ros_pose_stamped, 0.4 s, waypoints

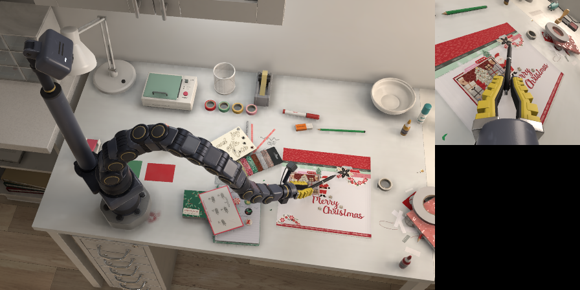R 496 -324 54, 85 -20 -49, -10 -97 23, 6. Camera -135 -776 1501, 29 45 -85, 81 -59 -3
pose: {position: {x: 0.4958, y: -0.3242, z: 0.0541}, orientation: {x: 0.863, y: 0.015, z: 0.489, w: 0.126}}
gripper: {position: 0.0059}

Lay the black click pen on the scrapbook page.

pose: {position: {x: 0.4840, y: -0.3408, z: 0.0407}, orientation: {x: 0.859, y: -0.089, z: 0.500, w: 0.070}}
gripper: {position: 0.0000}
